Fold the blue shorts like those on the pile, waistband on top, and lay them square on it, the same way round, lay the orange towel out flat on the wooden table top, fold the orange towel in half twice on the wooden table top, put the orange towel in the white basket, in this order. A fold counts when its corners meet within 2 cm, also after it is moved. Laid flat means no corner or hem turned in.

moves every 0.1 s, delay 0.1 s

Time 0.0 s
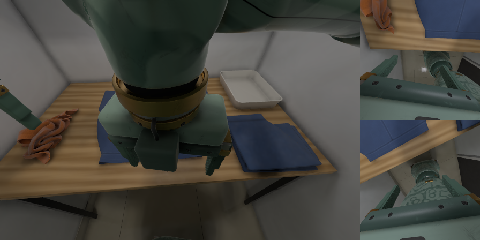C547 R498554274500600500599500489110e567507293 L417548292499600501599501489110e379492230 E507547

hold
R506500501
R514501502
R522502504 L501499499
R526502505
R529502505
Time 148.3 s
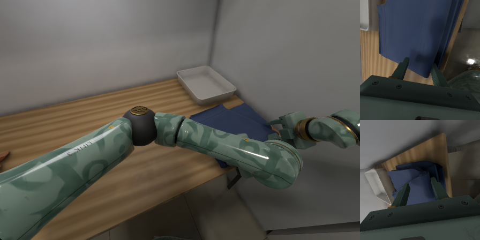C547 R592606332490581558532558425068e637543242 L542606312491581558532558425067e478560300 E507547

R502495495 L502496495
R503497492 L503496493
R503498490 L503497491
R503498490 L503497490
R503496491 L503496491
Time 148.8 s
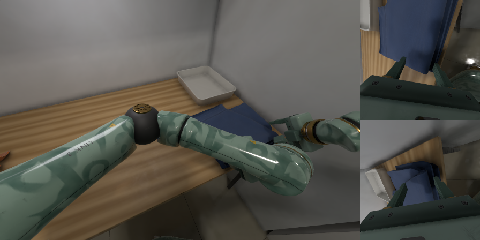C547 R594604329491581558532558425070e638543239 L544604309491581558532557425070e480558300 E507547

R503492493 L503492492
R502488494 L502488494
R501488496499500500500 L497484496497500500500e498490503
R499489498497500500500 L493481498495500499500e491487508
R498489499496500499500 L489480500493501499500e487481511
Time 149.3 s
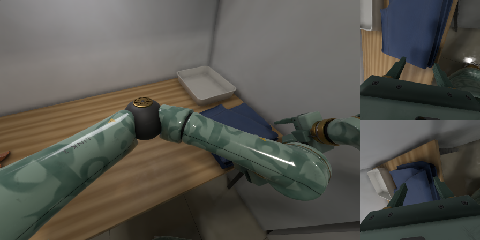C547 R595599326491581557532557424070e639542234 L544598305491583555532555423070e481553300 E507547

R498489499497501499500 L487479500492501499500e485477512
R498489498497501499500 L486480500492501499500e481481512
R498488497496500499500 L484483500492501499500
R497487497495500499500 L481485501493502499500
R497486497496501499500 L478488501494503499500
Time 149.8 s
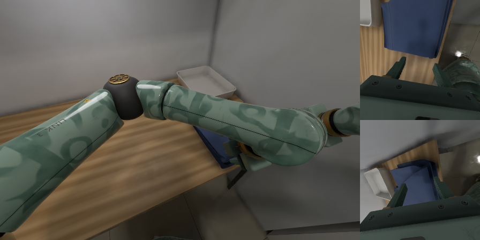C547 R594594325492585552532551420070e638540236 L537588305495589544532544416070e472543306 E507547

R497487496496501499500 L475489502494503500500
R496486496495501499500 L472489503495503500500e470498509
R496486496495501499500 L469490503495503500500e465500509
R496486495495501500500 L466491504494503500500e464500507
R496486494495503500500 L465491504494503500500e461501506
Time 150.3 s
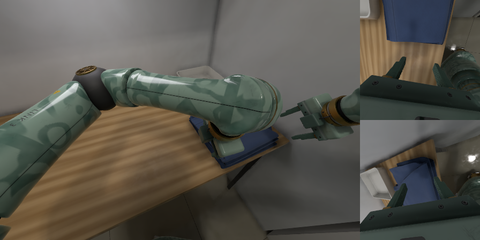C547 R592586323495590544531543415070e638537239 L521582307499594534527532409070e456542311 E507547

R495486494495504499500e497488509 L464493504494504500500
R495486493494504499500e497489509 L464494505494504500500
R495486492494504500500 L465495505495503500500
R495487491495504500500 L466495506496503500500
R494487491495504499500 L467495506496503500500
